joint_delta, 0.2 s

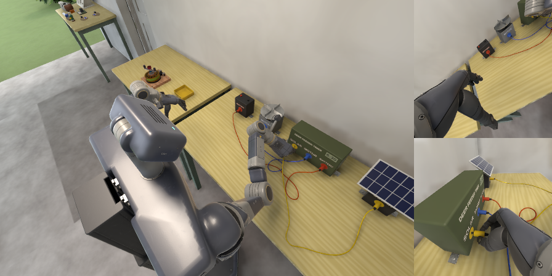R joints -16 55 -38 49 -22 -101 145, 650 -70 53, 64 -6 -77, -10 -99 -1, 2, tips 14 37 124, 15 62 126, 7 45 63, -10 43 56, -22 42 51. L joints -76 -66 140 125 88 -107 8, 286 393 230, 0 0 -100, -100 0 0, 96, tips 15 12 123, 21 -106 124, 4 -106 125, -13 -107 122, -28 -104 102. Torso joints 572. Base. Camera 19 -343 925, 32 55 -77, 78 -61 -12

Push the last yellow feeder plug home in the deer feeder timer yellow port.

R500502500496500504500498t504517494i503482494m500500500r500500500l500500500 L499500499499499500500500 B500500500
